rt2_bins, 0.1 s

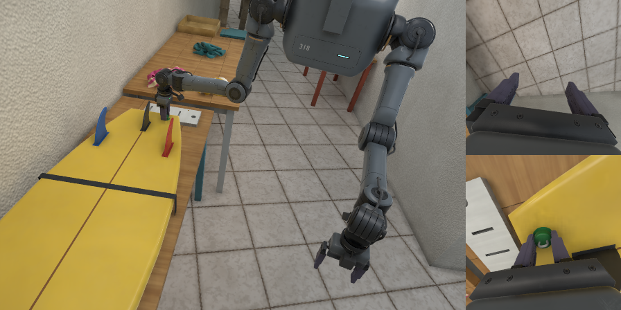R 40 -659 69, 0 0 -100, 98 17 0, 32. L 599 220 136, 0 0 -100, 0 100 0, 94. Base. Camera 1146 6 855, -76 -19 -61, -34 93 13

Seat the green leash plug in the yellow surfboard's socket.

0 128 128 128 128 128 128 93 128 128 128 128 128 128 0 128 128 128
